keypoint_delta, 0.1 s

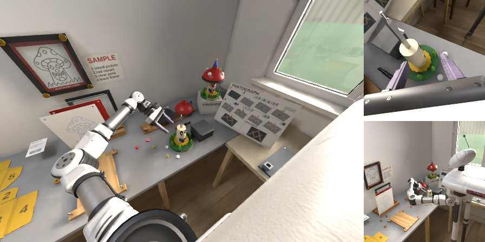R -75 488 483, 71 67 -21, -30 1 -95, 67. Base. Head -31 43. Camera 1416, 0 68 74, 100 0 0

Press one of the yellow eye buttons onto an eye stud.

R485535458497504504500503503 B500500500 E500500
